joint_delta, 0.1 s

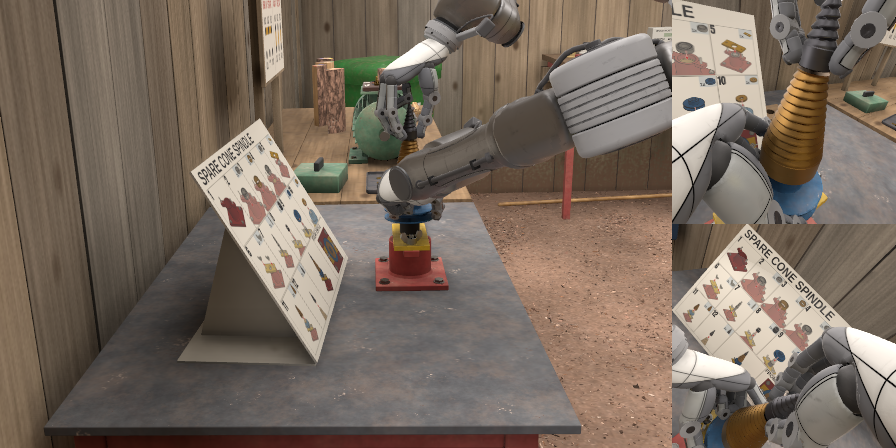R joints 102 56 -107 126 51 -54 94, 615 -80 254, -1 1 -100, 97 25 -1, 16, tips 16 33 134, 26 65 135, 7 65 135, -11 47 60. L joints 69 42 -88 87 -88 8 -137, 607 -75 123, -21 -69 -70, -93 36 -7, 42, tips 13 -13 133, 27 -95 135, 7 -49 67, -11 -47 60. Torso joints 712. Base. Camera 666 1177 474, 6 -96 -29, -100 -5 -3

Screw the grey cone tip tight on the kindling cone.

R524417517489589283779485t501521493i498489496m499488495r500500500 L501499501499504504499485t493451484i495558482r500500500 B500500500
